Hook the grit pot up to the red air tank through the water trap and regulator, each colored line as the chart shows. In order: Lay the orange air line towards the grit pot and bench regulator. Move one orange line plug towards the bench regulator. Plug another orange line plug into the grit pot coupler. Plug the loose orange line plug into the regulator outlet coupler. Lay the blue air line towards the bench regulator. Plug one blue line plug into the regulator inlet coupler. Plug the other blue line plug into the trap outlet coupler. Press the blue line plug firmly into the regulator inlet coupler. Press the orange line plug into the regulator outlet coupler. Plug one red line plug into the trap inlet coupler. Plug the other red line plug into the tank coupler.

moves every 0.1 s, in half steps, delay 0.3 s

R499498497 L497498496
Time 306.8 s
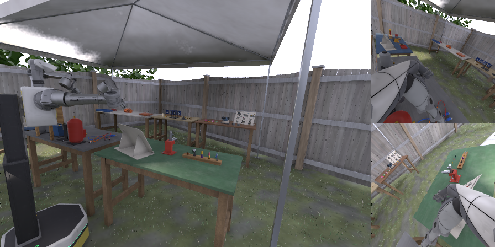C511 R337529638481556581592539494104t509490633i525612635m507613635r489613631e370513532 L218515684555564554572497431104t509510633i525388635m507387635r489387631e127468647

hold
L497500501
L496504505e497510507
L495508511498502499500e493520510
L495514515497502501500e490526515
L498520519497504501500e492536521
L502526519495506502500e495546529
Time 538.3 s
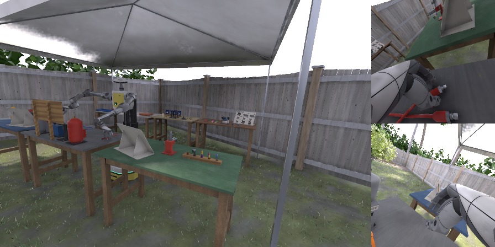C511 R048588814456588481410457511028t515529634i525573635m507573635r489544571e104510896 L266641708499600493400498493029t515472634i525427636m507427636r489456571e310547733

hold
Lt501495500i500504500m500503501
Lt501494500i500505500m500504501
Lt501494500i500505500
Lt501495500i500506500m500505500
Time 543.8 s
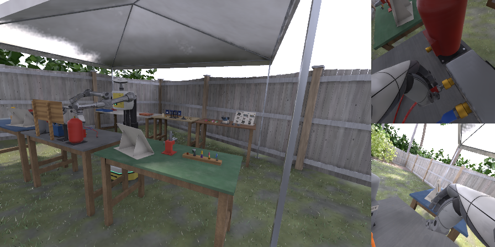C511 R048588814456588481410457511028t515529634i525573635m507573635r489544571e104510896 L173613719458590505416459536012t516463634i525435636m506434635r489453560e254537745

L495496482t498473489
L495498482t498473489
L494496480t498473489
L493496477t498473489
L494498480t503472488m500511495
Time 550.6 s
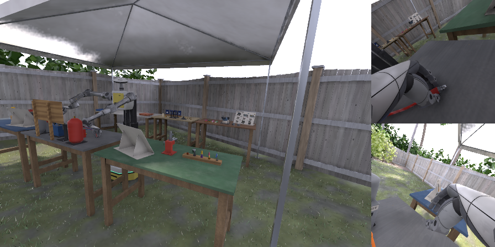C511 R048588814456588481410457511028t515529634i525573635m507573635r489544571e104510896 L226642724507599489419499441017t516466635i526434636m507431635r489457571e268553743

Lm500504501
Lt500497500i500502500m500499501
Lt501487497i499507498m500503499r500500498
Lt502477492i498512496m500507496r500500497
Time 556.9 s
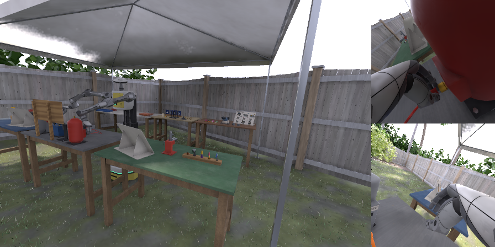C511 R048588814456588481410457511028t515529634i525573635m507573635r489544571e104510896 L213626697498600495409500541012t516465634i525437635m508437634r489453560e261535740

Lt502480494
L505496503t502480494i498510497
Lt502477492i498512496m499509496
Lt503474490i498513495
Lt503472489i498514495m499511495
Lt503472489
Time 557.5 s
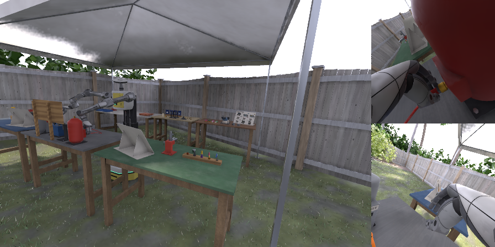C511 R048588814456588481410457511028t515529634i525573635m507573635r489544571e104510896 L213625697498600495409500541013t516466634i525437635m507437634r489453560e261535740

Lt501485496i498507498m499506498
L504498502t500501500i499500500m499500500
Li500499500m500499500
L504498502
L505486504t500500499i500499500m500499500
L507468512i500499500m500499500
L522446519497502501500t499504500i500495500m500495500
L544428524496504500500t499506500i500491499m500492500r500502505
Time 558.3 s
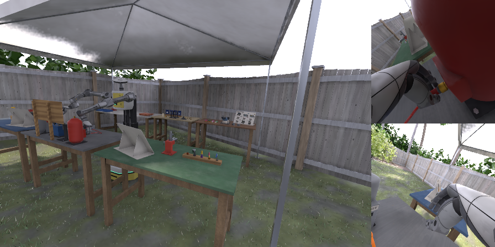C511 R048588814456588481410457511028t515529634i525573635m507573635r489544571e104510896 L213625697498600495409500541016t515468634i526435636m507435634r489453560e261535740

L569426522492506498500r500503507
L589440518487508496500t500502500i500496500m500496501r500503507
L602452514485510495500r500501506
L608460512485512495500
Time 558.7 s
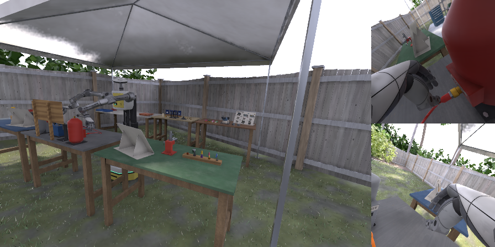C511 R048588814456588481410457511028t515529634i525573635m507573635r489544571e104510896 L219613701497600491410501543027t515472634i526429635m507429634r489455563e269525735

L610464511483514494500r500500503
L608466510482514496500
L610466511482512496500
L610466511482512496500
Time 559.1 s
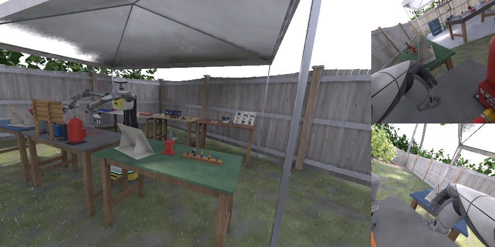C511 R048588814456588481410457511028t515529634i525573635m507573635r489544571e104510896 L241603703498598479414509551030t515473634i526426635m507427635r489456570e288511729

L611466509483514498500
L611466509483514498500
L603470512483514498500
L589474509486512498500
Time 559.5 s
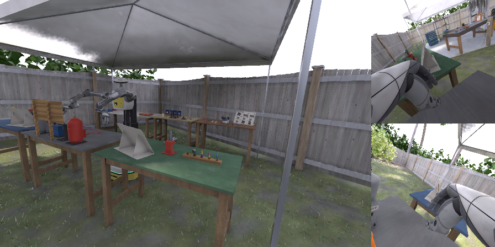C511 R048588814456588481410457511028t515529634i525573635m507573635r489544571e104510896 L263596705497594466420518558030t515473634i526427635m507427635r489457571e307501729

L568478506487508498500
L547486505492504498500
L528492502496502500500
L513496502498502499500
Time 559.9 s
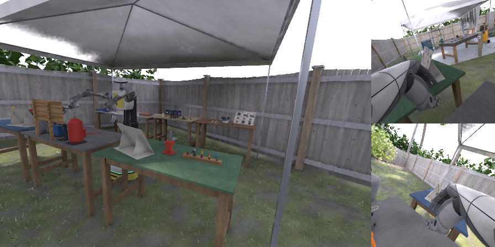C511 R048588814456588481410457511028t515529634i525573635m507573635r489544571e104510896 L284589706493589456427525563030t515473634i526427635m507427635r489457571e327494733

hold
hold
hold
hold
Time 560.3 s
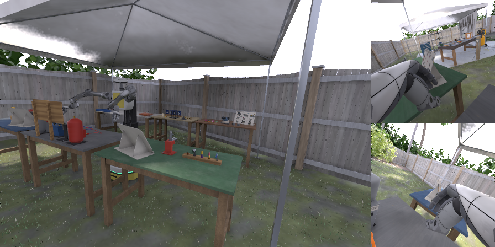C511 R048588814456588481410457511028t515529634i525573635m507573635r489544571e104510896 L288588706492588453428528564030t515473634i526427635m507427635r489457571e333492736

L502500501
hold
hold
hold
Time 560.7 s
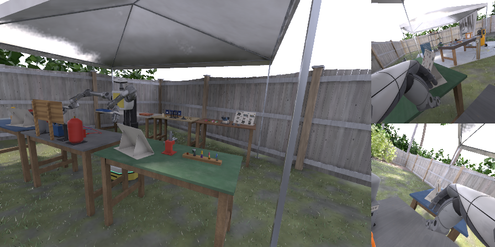C511 R048588814456588481410457511028t515529634i525573635m507573635r489544571e104510896 L288588706492588453428528564030t515473634i526427635m507427635r489457571e333492736

hold
hold
hold
hold
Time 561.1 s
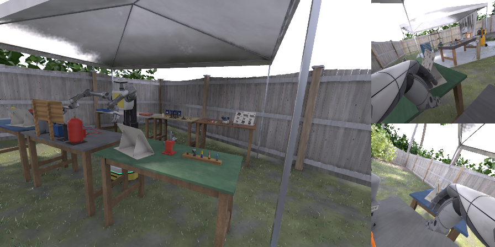C511 R048588814456588481410457511028t515529634i525573635m507573635r489544571e104510896 L288588706492588453428528564030t515473634i526427635m507427635r489457571e333492736

done
